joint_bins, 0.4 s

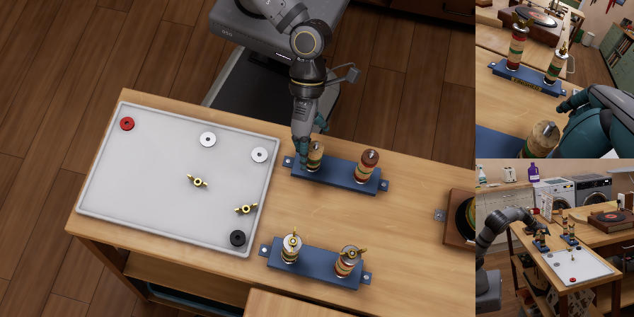R joints 33 40 91 112 -83 52 102, 446 296 102, 2 37 -93, 100 -6 0, 59, tips 12 -10 103, 12 87 105, 5 37 62. Torso joints 473. Base. Camera 920 394 1107, -35 -20 -92, -45 89 -2

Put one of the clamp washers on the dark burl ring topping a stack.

140 127 130 135 127 125 125 118 128 142 120 128 116 121 128 128 128 128 128 128 128
